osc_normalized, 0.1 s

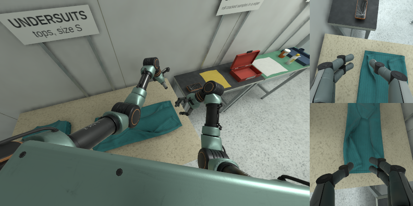R 482 -94 214, -5 52 -86, 86 46 23, 35, tips 0 -27 145, 12 26 146, -12 26 146. L 669 21 214, 22 -35 -91, -85 -53 0, 36, tips 0 27 145, 12 -25 146, -12 -26 146. Base. Head 9 57. Camera 121 10 818, 53 8 -84, 15 -99 0

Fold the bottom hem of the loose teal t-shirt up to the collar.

[0.000, 0.000, 0.000, 0.000, 0.000, 0.000, 0.44, 0.000, 0.000, 0.000, 0.000, 0.000, 0.000, 0.000, 0.000, 0.000, 0.000, 0.000, 0.000, 0.000, 0.000, 0.000, 0.42, 0.000, 0.000, 0.000, 0.000, 0.000, 0.000, 0.000, 0.000, 0.000, -0.023, 0.026, -0.042, 0.000, 0.000]
